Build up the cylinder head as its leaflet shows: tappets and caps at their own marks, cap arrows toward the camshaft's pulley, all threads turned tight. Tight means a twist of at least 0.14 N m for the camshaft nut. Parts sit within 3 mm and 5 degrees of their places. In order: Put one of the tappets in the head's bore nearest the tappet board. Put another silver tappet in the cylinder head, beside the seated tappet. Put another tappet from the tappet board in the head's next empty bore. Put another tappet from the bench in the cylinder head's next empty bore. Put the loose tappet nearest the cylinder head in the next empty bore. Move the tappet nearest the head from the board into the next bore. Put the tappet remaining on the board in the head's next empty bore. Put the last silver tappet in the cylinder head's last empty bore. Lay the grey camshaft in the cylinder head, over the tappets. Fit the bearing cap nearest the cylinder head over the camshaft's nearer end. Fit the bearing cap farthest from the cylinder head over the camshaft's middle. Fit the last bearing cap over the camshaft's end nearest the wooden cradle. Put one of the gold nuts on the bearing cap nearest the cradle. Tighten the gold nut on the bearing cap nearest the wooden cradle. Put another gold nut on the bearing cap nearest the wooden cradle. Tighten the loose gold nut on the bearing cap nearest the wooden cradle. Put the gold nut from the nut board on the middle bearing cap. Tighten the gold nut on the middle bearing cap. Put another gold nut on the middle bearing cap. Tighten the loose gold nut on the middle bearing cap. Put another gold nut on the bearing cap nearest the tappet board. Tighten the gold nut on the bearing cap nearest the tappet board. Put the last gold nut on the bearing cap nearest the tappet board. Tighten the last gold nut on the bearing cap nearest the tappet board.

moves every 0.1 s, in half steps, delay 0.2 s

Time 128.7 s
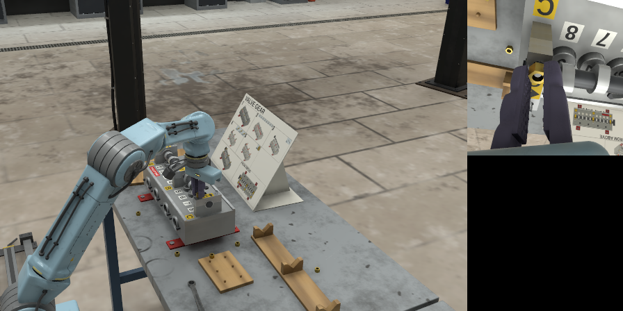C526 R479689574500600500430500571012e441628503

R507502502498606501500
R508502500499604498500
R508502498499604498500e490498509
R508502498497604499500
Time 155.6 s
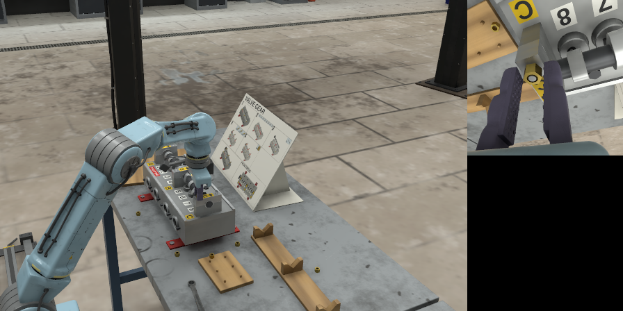C526 R479691575500600500462500593020e439628506

R496500493501394502500
R496500493501396502500
R500500492502398499500e519506480
R500500492503398501500e520508477
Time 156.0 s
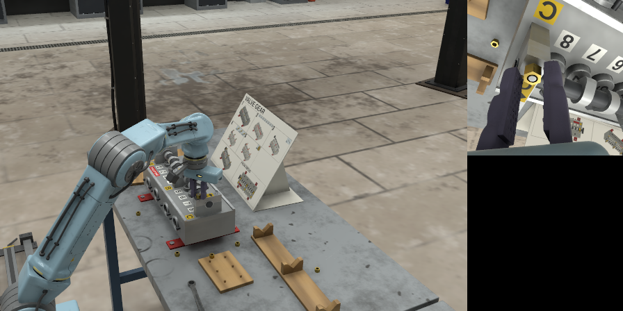C526 R478691574500600500406500535020e442628502

R503500491501396502500e519508481
R504500492500396500500e520508483
R504500492502398499500
R506500494503400501500
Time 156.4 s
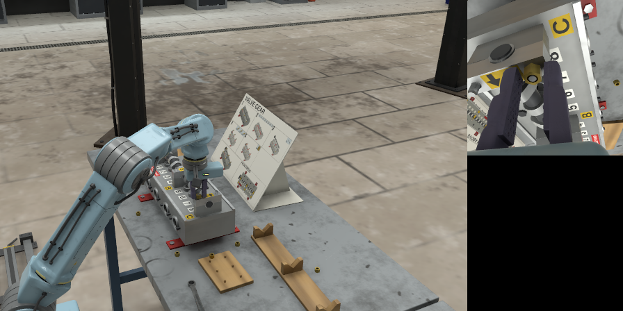C526 R478691572500600500409500459020e446629498

R508500498501414502500
R507500502500436500500
R503500503500464500500
hold
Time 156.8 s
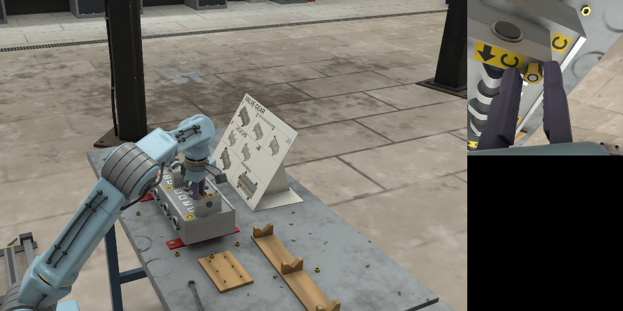C526 R479691571500600500460500409020e450631496

hold
R500500500500500500480
hold
hold
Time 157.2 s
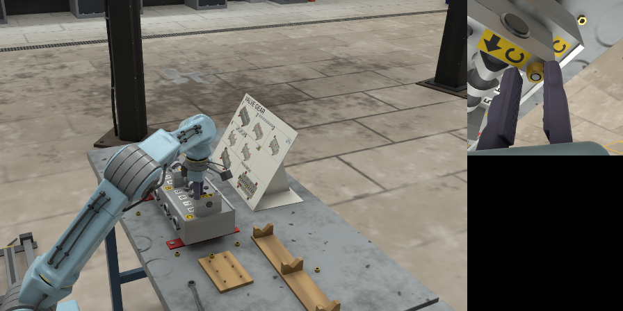C526 R480691571500600500475500403020e451632496

hold
hold
R500500500500512500500
R500500500500530500500
